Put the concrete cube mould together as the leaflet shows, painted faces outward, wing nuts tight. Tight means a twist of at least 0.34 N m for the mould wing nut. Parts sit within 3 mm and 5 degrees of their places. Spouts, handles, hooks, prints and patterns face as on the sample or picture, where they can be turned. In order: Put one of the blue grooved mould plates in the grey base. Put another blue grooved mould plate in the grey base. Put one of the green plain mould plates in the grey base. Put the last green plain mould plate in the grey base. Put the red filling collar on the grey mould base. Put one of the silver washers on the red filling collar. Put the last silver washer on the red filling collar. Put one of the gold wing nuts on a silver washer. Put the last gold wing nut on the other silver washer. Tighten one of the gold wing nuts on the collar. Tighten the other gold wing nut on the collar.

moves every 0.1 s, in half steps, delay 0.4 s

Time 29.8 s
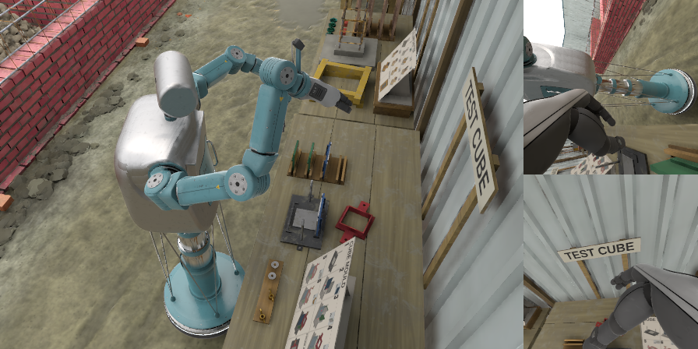C548 R545666473525565572585521452096t515488623i521606624m504606625e489691419 L515803596523581447589504545013t515473625i515433626m507456574e467729626

L523504494500484500500t500503500i500497500
L534506493499474498500
L539506491499466498500
L543508490499456498500
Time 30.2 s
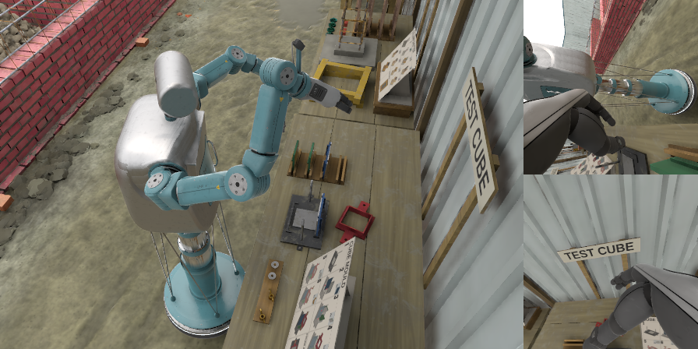C548 R545666473525565572585521452096t515488623i521606624m504606625e489692419 L515803595523581447589504545013t515473625i515433626m507456574e467729626

L546508487501448497500
L546508487501444497500
L544508487501442496500
L542508486501442496500
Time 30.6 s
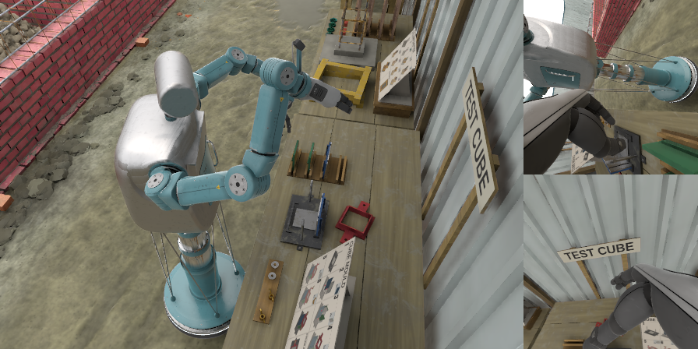C548 R545666473525565572585521452096t515488623i521606624m504606625e489692419 L523804594534581453577504563018t515476625i515430626m507456574e467730625

L540506487501442496500
L540506487501442497500
L540506487501442497500e495490504
L541506484501442497500e504484499
